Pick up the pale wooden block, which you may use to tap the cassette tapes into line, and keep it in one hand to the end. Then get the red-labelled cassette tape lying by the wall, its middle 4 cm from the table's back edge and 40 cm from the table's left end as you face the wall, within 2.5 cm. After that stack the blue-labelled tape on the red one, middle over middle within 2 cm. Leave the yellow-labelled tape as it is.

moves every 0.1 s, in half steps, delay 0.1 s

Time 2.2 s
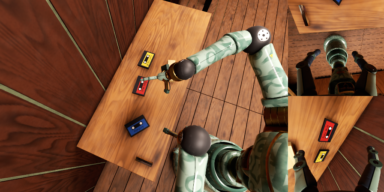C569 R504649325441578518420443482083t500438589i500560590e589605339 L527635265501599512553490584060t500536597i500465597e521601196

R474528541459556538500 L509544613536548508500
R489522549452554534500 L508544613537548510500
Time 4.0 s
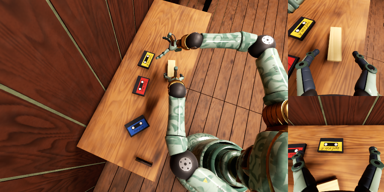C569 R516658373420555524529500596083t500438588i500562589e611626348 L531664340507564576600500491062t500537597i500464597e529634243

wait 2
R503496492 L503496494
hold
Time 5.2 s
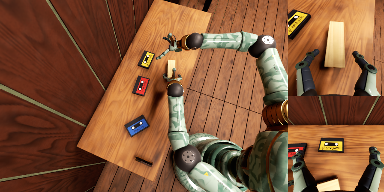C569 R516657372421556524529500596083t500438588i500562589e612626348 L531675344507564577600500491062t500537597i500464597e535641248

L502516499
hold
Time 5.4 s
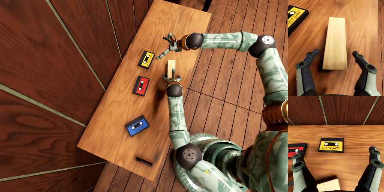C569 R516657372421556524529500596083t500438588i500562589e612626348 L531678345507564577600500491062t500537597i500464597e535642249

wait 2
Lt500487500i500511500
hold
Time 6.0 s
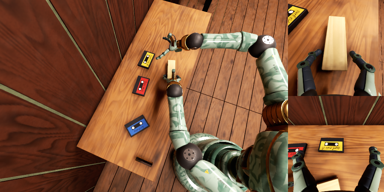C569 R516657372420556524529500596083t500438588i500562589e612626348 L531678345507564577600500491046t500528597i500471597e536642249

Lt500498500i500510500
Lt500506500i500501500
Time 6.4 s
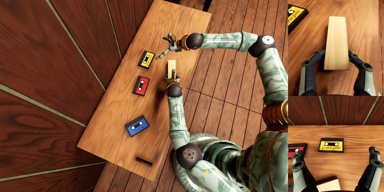C569 R516657372420556524529500596083t500438588i500562589e612626348 L531678345507564577600500491038t500526597i500477597e535642249

Lt500472489i500538475
Lt500473490i500536477
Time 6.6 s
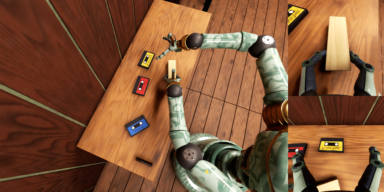C569 R516657372420556524529500596083t500438588i500562589e612626348 L531678345507564577600500491035t500526596i500480596e535642249

Lt500469487i500539474
hold
L503494496
L503490496
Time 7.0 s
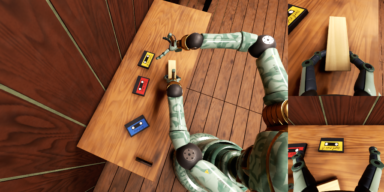C569 R516657372420556524529500596083t500438588i500562589e612626348 L531678345507564577600500491033t500525596i500481596e535642249

L502474495500498500500
L501448493
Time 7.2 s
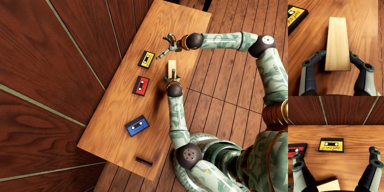C569 R516657372420556524529500596083t500438588i500562589e612626348 L531677345507564577600500491033t500525596i500481596e535641249

R495500482 L488440477498496501500
R486504460 L464448449498492501500
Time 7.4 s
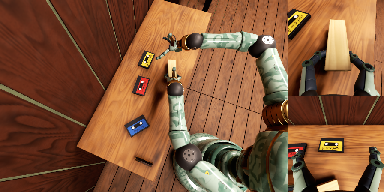C569 R516657372420555524529500596083t500438588i500562589e611626348 L531670344506564576600500492033t500525596i500481596e532637247

R474510434 L446464427497488499500
R466514414 L437478415497486499500
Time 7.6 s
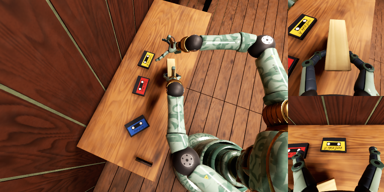C569 R514658369420555524529500596083t500438588i500562589e611626348 L527667340504565576600500495033t500525596i500481596e529635243

R463516404e457504496 L436486412498484501500
R462516402e446504492 L435488410500484500500
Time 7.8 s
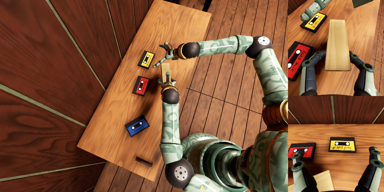C569 R509660357420556524529500596083t500438588i500562589e605627347 L518664329499566575600500502033t500525596i500481596e521632230

R461516405e443508490 L435488410500484500500
R462518407 L436490412500484500500
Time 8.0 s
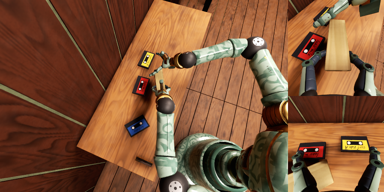C569 R505662347421556525529500596083t500438588i500562589e600628346 L511663319494566575600500508033t500525596i500481596e517631221

R469514419 L434490413500486500500
R479510439499500498500 L434488413500486500500
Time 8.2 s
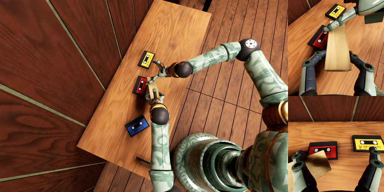C569 R502664340420555524529500596083t500438588i500562589e596629345 L505662312491566575599500512033t500525596i500481596e516631217

R487506462e472518490 L434488413500484500500e494490429
R495502482 L434488413500484500500
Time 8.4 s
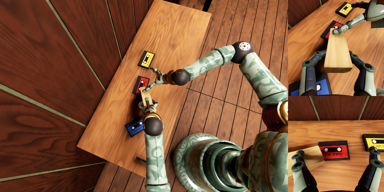C569 R499665332421556524529500596083t500438588i500562589e591631344 L496661300486566574598500519033t500525596i500481596e515630204

L434488413501484502500
L436488412501484502500
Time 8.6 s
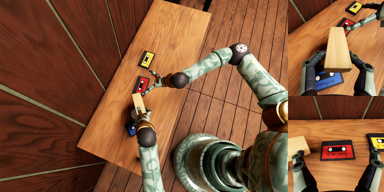C569 R498666331421556524529500596083t500438588i500562589e591632343 L488660291481566573597500525033t500525596i500481596e515629197

L434490413503486501500
L436492416503486501500
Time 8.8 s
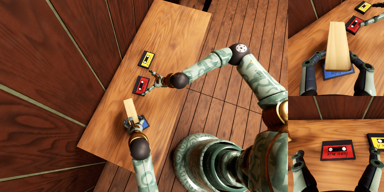C569 R498666331421556524529500596083t500438588i500562589e591632343 L483659284477566572596500529033t500525596i500481596e515629193

L446492427503488501500
L459492443502490499500
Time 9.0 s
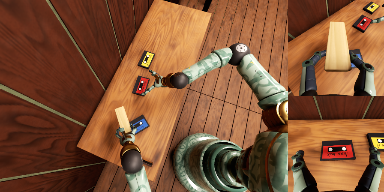C569 R498666331421556524529500596083t500438588i500562589e591632343 L474658272473565571593500536033t500525596i500481596e517630185

L475494466500494500500
L490496485
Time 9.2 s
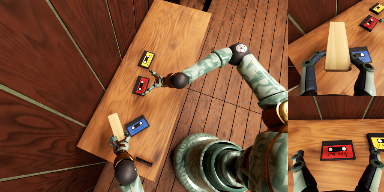C569 R498666331421556524529500596083t500438588i500562589e591632343 L470657268471564571593500538033t500525596i500481596e517630184

hold
hold
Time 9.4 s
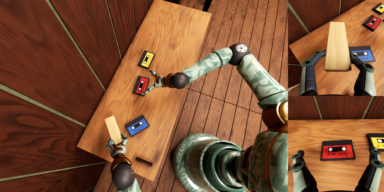C569 R498666331421556524529500596083t500438588i500562589e591632343 L468657266470565570592500539033t500525596i500481596e517630183

L504498500
hold
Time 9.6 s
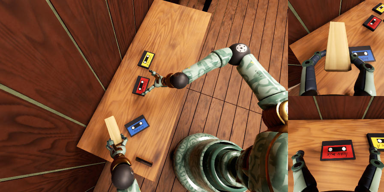C569 R498666331421556524529500596083t500438588i500562589e591632343 L469657266470565570592500539033t500525596i500481596e517630183

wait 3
R501498502 L503498501
L504500503
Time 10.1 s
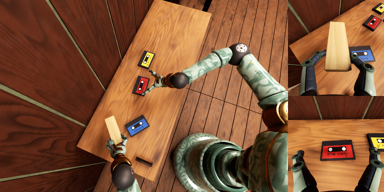C569 R498666331421556524529500596083t500438588i500562589e591632343 L469657266470565570592500539033t500525596i500481596e517630183

R503498501
L502498499
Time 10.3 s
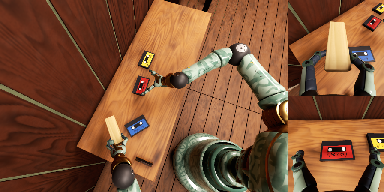C569 R498666331421556524529500596083t500438588i500562589e591632343 L469657267470565570592500539033t500525596i500481596e517630183

hold
R500502500
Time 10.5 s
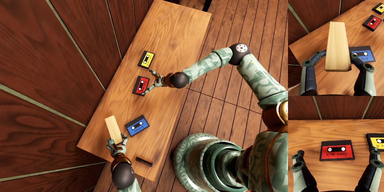C569 R498666331421556524529500596083t500438588i500562589e591632343 L469657267470565570592500539033t500525596i500481596e517630183

R492520502
R483540502e481534490
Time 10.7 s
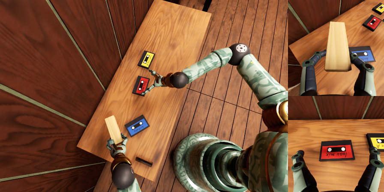C569 R497668331421556524529500596083t500438588i500562589e590633343 L469657267470565570592500539033t500525596i500481596e517630183

R480548504e482548487
R484550504499500503500e484546486
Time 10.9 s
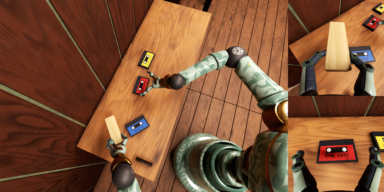C569 R495673332421556524529500596083t500438588i500562589e588638342 L469657267470565570592500539033t500525596i500481596e517631183

R490542503e488542486
R496532500e493536488
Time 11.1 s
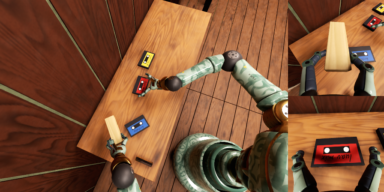C569 R493678332420556524529501596083t500438588i500562589e587642341 L469657267470565570592500539033t500525596i500481596e517630183

R500518500e494522492
Re495508496
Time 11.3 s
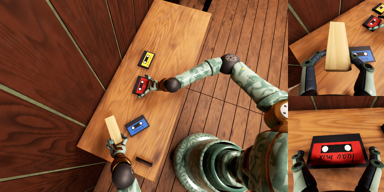C569 R493681332420556524529501596083t500438588i500562589e587645340 L469657266470565570592500539033t500525596i500481596e517630183

hold
hold
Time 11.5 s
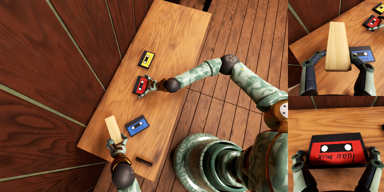C569 R493681333420555524529501596083t500438588i500562589e587645340 L469657266470565570592500539033t500525596i500481596e517630183

Rt500506504i500494504
Rt500512508i500488508
Rt500512507i500487507
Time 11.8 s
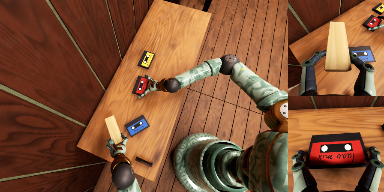C569 R493681333420556524529501596083t500439589i500561590e587645340 L469657266470565570592500539033t500525596i500481596e517630183

Rt500506503i500497501
Rt500506502i500486505
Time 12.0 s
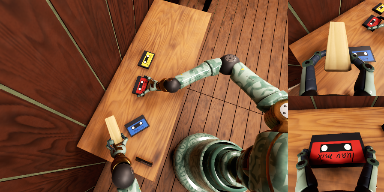C569 R493680332420555524529501596083t500445593i500556593e587645340 L469657266470565570592500539033t500525596i500481596e517630183

Rt500514505i500473507
Rt500520506i500463507
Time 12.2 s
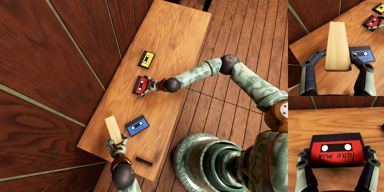C569 R493680333420555524529501596083t500446594i500553594e587645340 L469657267470565570592500539033t500525596i500481596e517630183

hold
Rt500522506i500465506
R501494497
R500488500
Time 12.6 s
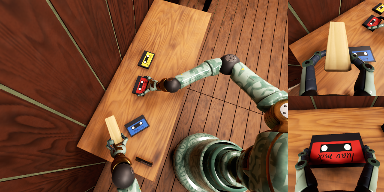C569 R493680333420556524529501596083t500447594i500553594e587644340 L469657266470565570592500539033t500525596i500481596e517630184

R498470501
R494456505
